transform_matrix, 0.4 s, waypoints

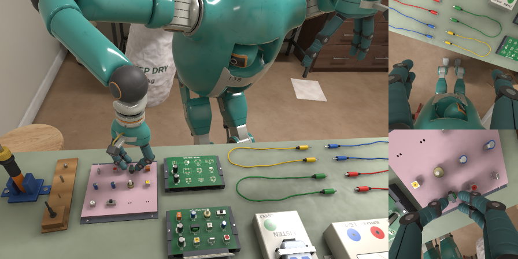R 376 -461 32, -2 -7 -100, -62 -78 7, 15, tips 0 -17 145, 12 16 147, -12 16 146. L 439 -2 297, 0 0 -100, 0 -100 0, 126, tips 0 75 145, 12 -74 147, -12 -74 147. Camera 815 -505 547, -67 32 -68, 37 93 7
right matrix: 0.787 -0.617 -0.022 0.376 -0.617 -0.784 -0.068 -0.461 0.025 0.067 -0.997 0.032; gripper: 0.015; thumb: 0.000 -0.017 0.145; index: 0.012 0.016 0.147; middle: -0.012 0.016 0.146
left matrix: 1.000 0.000 -0.001 0.439 0.000 -1.000 -0.001 -0.002 -0.001 0.001 -1.000 0.297; gripper: 0.126; thumb: 0.000 0.075 0.145; index: 0.012 -0.074 0.147; middle: -0.012 -0.074 0.147

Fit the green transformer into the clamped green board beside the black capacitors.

right matrix: 0.788 -0.616 -0.021 0.376 -0.616 -0.785 -0.068 -0.461 0.025 0.067 -0.997 0.030
